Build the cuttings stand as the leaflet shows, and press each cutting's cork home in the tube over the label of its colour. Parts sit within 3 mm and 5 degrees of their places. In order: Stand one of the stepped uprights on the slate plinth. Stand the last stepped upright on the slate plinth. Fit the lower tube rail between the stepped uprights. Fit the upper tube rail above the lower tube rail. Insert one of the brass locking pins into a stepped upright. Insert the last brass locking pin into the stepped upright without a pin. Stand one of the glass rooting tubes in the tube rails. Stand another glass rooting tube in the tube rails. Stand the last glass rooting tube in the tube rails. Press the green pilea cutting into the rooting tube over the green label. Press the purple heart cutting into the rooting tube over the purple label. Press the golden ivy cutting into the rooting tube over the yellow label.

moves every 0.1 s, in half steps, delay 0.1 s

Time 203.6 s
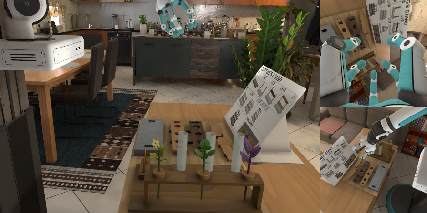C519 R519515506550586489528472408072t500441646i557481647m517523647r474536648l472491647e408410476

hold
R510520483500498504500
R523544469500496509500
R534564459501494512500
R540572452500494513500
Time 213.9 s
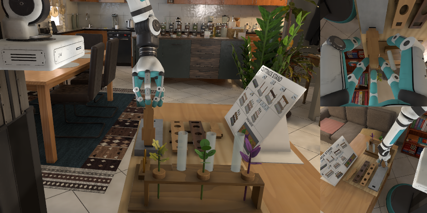C519 R490573466503592461558467425063t500441646i557481647m511513653r475535647l485493651e444423481

R499516497
R498518499
R496520498503500499500
R496520498
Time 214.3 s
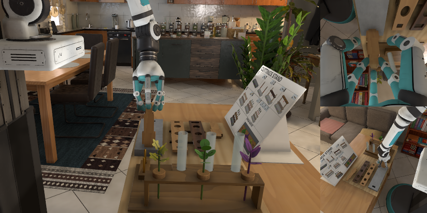C519 R491577466503592462558467425063t500441646i557481647m511513653r475535647l485493651e447426481

R497514497
hold
hold
Rm504505501l494498501
Rm503506501l494499501
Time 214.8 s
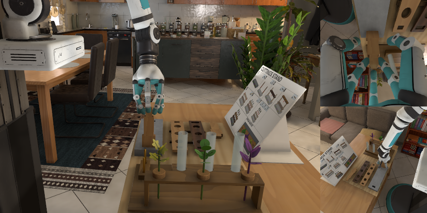C519 R491579466504593462558467425063t500441646i557481647m511513652r475535647l485494651e449427481

Rl493500500
Rm503506500l493499500
Rm503506500l494498500
Rm504505500l494498500
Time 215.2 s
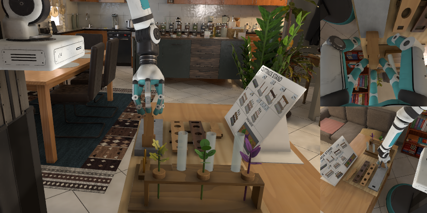C519 R491579466504593462558467425068t500441646i557481647m514519653r475535647l478493651e449427481

Rm504505500l494498500
Rm504505499l494498499
Rm504505499l494498499
Rm504505499
